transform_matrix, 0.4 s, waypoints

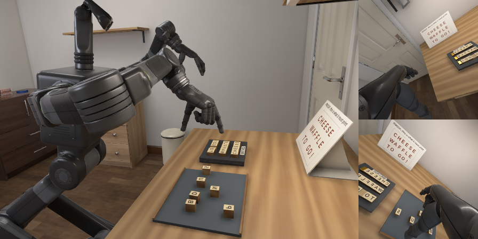R 467 -135 165, 0 0 -100, 98 -18 0, 72, tips 15 -12 123, 15 105 124, 6 44 74, -10 40 66, -22 39 59. L 390 320 282, 0 0 -100, -100 0 0, 96, tips 15 12 123, 21 -106 124, 4 -106 125, -13 -107 122, -28 -104 102. Base. Camera 508 -850 406, -14 95 -28, 99 14 -5
right matrix: 0.177 0.984 -0.001 0.467 0.984 -0.177 -0.001 -0.135 -0.001 0.000 -1.000 0.165; gripper: 0.072; thumb: 0.015 -0.012 0.123; index: 0.015 0.105 0.124; middle: 0.006 0.044 0.074; ring: -0.010 0.040 0.066; little: -0.022 0.039 0.059
left matrix: 0.000 -1.000 -0.002 0.390 -1.000 0.000 -0.002 0.320 0.002 0.002 -1.000 0.282; gripper: 0.096; thumb: 0.015 0.012 0.123; index: 0.021 -0.106 0.124; middle: 0.004 -0.106 0.125; ring: -0.013 -0.107 0.122; little: -0.028 -0.104 0.102
base: 0.000 0.000 0.000

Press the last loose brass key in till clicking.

done
